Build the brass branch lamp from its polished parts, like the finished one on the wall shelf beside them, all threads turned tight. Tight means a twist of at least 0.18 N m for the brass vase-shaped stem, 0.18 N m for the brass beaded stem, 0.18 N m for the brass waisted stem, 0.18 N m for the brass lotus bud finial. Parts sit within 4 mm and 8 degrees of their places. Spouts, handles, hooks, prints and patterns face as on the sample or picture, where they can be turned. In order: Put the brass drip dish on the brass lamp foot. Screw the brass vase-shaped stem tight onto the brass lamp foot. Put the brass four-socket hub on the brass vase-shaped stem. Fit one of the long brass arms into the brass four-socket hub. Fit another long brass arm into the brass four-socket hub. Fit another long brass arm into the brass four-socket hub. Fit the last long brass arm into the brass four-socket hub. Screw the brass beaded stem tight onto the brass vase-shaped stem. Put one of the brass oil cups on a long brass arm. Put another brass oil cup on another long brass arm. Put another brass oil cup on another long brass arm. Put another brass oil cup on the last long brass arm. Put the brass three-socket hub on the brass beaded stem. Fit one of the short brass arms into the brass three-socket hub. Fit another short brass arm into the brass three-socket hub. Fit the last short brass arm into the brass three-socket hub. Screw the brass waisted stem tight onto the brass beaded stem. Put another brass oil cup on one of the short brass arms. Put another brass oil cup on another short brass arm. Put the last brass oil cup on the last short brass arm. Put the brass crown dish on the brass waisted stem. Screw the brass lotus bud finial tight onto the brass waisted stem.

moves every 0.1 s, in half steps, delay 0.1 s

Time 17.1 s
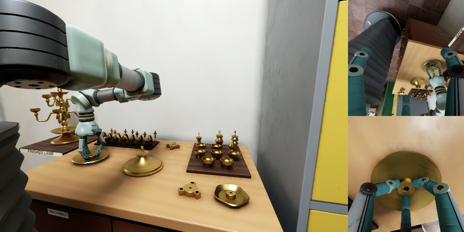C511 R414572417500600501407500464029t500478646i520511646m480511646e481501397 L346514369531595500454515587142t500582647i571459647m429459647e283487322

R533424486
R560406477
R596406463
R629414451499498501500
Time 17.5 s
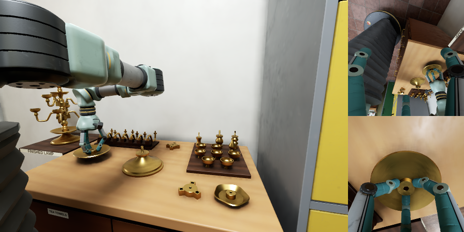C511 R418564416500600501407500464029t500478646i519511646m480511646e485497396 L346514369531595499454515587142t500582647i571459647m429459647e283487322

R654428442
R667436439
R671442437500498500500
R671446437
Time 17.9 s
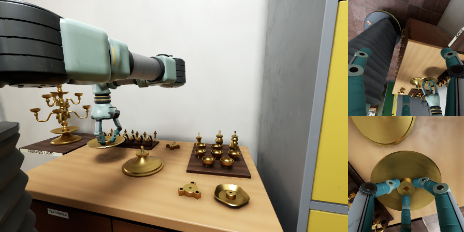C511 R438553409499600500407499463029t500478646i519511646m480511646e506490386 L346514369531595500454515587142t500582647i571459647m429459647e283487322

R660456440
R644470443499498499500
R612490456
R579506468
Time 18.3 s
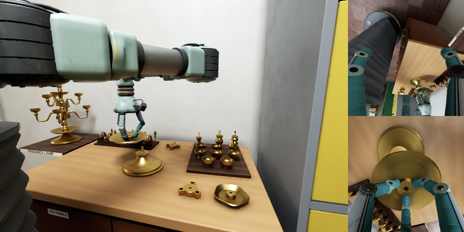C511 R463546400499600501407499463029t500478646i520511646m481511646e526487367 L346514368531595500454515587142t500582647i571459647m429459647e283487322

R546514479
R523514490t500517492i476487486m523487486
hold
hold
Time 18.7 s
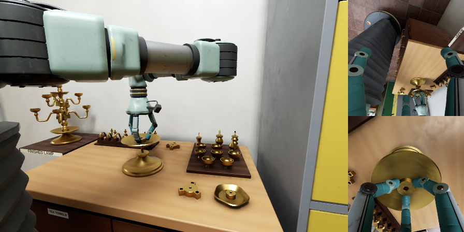C511 R473548396499600500408499462029t500478646i520511646m481511646e532488357 L346514369531595500454515587142t500582647i571459647m429459647e283487322

hold
hold
R499496496
R497498494
R496500496
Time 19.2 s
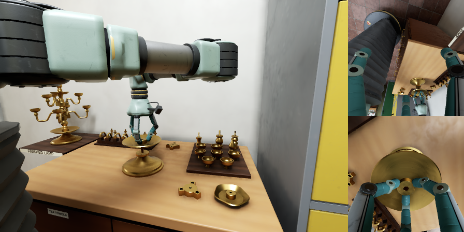C511 R474549396500600500407500462029t500478646i519511646m480511646e532488357 L346514369531595500454515587142t500582647i571459647m429459647e283487322

R496504496501498499500
R497506497
R499510496
R499514496
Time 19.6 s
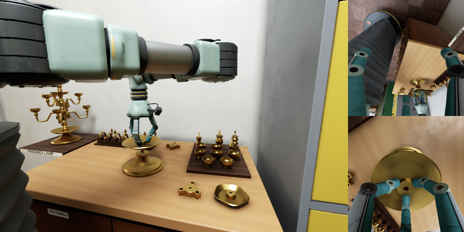C511 R473551396500600500408500462029t500478646i519511646m480511646e532488357 L346514369531595500454515587142t500582647i571459647m429459647e283487322

R499518496
R499524496
R499528496
R499526496
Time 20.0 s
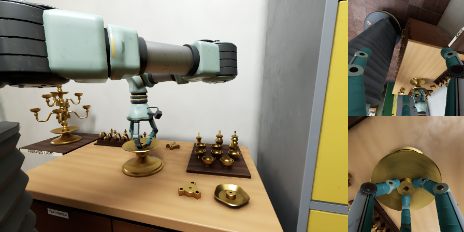C511 R473554396500600500408500461029t500478646i519511646m480511646e532488357 L346514369531595500454515587142t500582647i571459647m429459647e283487322

R499520496
hold
hold
hold
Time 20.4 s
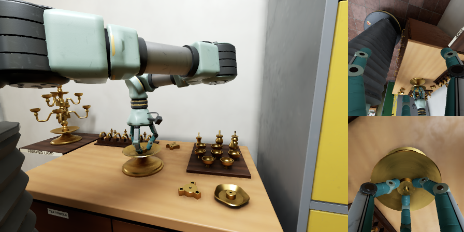C511 R473558396500600500408500461029t500478646i519511646m480511646e532489358 L346514369531595499454515587142t500582647i571459647m429459647e283487322

hold
R500498497t500513494i482490490m518490490
Rt500504498i494496497m507497497
Rt500499500i501500500m499500500
Rt500498500i502501500m498501500
R500496497t500497500i502502500m498501500
R499490499t500496500i503502500m497502500
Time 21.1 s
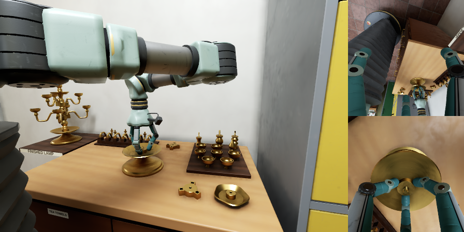C511 R473558396500600501408500461034t500475646i521512646m478512646e532489357 L346514368531595500454515587142t500582647i571459647m429459647e283487322

R500474497t500498500
R503456500t500498500i503502500m497502500
R520438506500494500500t500498500i503501500
R540428514500486500500i502501500m498502500
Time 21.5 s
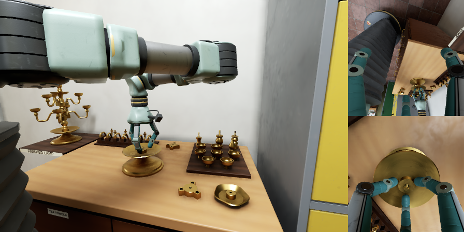C511 R474555396500600501408500461040t500472646i524514646m475514646e532489357 L346514369531595499454515587142t500582647i571459647m429459647e283487322

R577436530500474500500
R607452545500464500500
R635472555500454500500
R652484564500448500500t500499500e518500464
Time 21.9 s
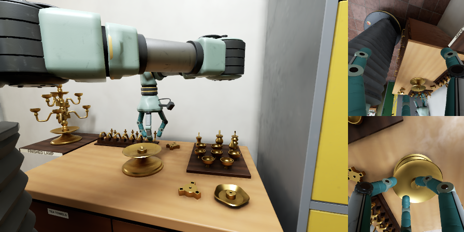C511 R485546401500600501413500450044t500470646i526515646m474515646e535487352 L346514368531595500454515587142t500582647i571459647m429459647e283487322

R662492566500446500500e514502474
R663496567501444499500e506502489
R664496566501444499500e500502503
R663496567501442499500
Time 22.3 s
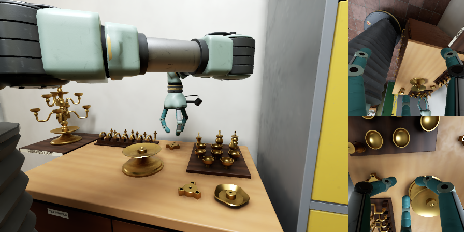C511 R508545411499600500430499429044t500470646i526515646m474515646e537487347 L346514369531595500454515587142t500582647i571459647m429459647e283487322

R664496569501442499500
R664498569501442499500
R656498566503446497500
R645500560503450497500
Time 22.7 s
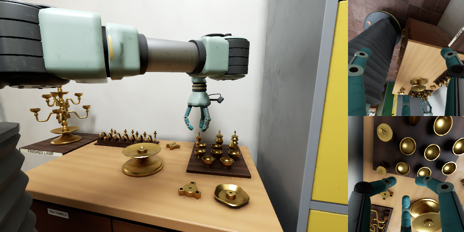C511 R533545422499600500454499411044t500470646i526515646m474515646e536487350 L346514368531595500454515587142t500582647i571459647m429459647e283487322

R623502550503456497500
R599506539501464499500
R568508527500474497500
R539506516500484497500
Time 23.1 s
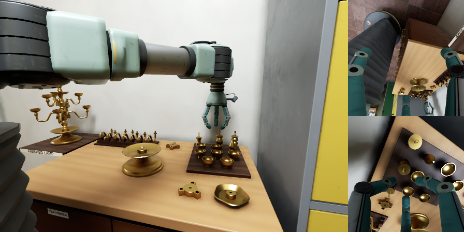C511 R552546430499600500474500403044t500470646i526515646m474515646e530488361 L346514369531595500454515587142t500582647i571459647m429459647e283487322

R518504508
hold
R500498497501498499500
hold
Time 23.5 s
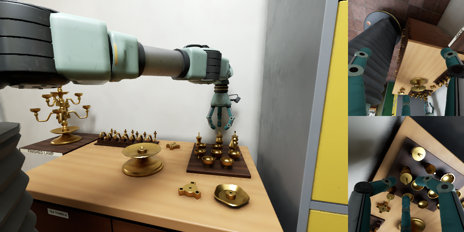C511 R556547432499600500479500402044t500470646i526515646m474515646e525489368 L346514369531595500454515587142t500582647i571459647m429459647e283487322

hold
hold
R497502497
R497510497
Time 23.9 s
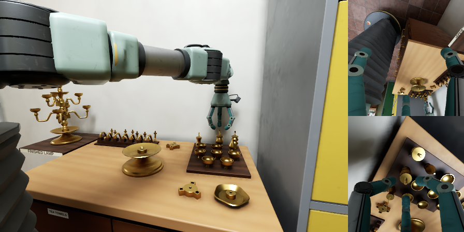C511 R556547432500600500479500402044t500470646i526515646m474515646e525489367 L346514368531595500454515587142t500582647i571459647m429459647e283487322

R499524496
R499538496
R499548496
R499554496
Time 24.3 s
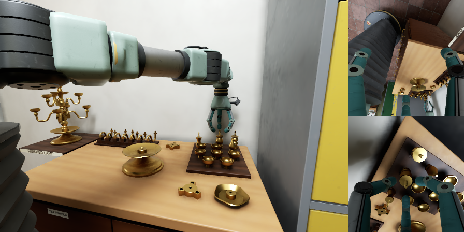C511 R556551432500600500479500402044t500470646i526515646m474515646e525490367 L346514369531595500454515587142t500582647i571459647m429459647e283487322

R499556496
R499556496
R497546497
R497536497t500503500i497498500m503498500
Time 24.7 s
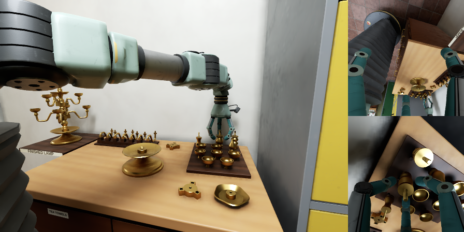C511 R556560432500600500479500402044t500470646i526515646m474515646e525493368 L346514369531595500454515587142t500582647i571459647m429459647e283487322

Rt500510500i491495500m509495500
Rt500504499i493496498m507496498
Rt500501501i498499500m502499500
R499498496t500503501
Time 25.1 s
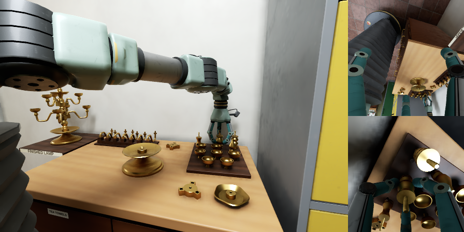C511 R556564432500600500479500402032t500476646i520511646m479512646e524495369 L346514369531595500454515587142t500582647i571459647m429459647e283487322

Rt500503501
Rt500505500
Rt500508496i489494495m511493495
Rt500516492i478487488m522487488
Rt500520489i473484483m528484483
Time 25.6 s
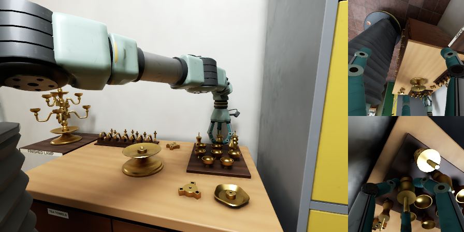C511 R556564432500600500479500402030t500479647i520512646m479512646e523495369 L346514369531595500454515587142t500582647i571459647m429459647e283487322

hold
R497492494i473485483
R497486494
R493470493500494500500
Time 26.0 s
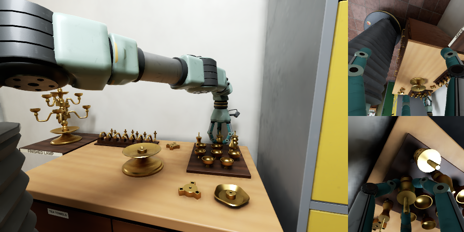C511 R556564432500600500479500402027t500479646i519511646m481511646e523495369 L346514369531595500454515587142t500582647i571459647m429459647e283487322

R485450489500486500500
R464432482500460500500
R440420471500434500500
R415426458501400499500
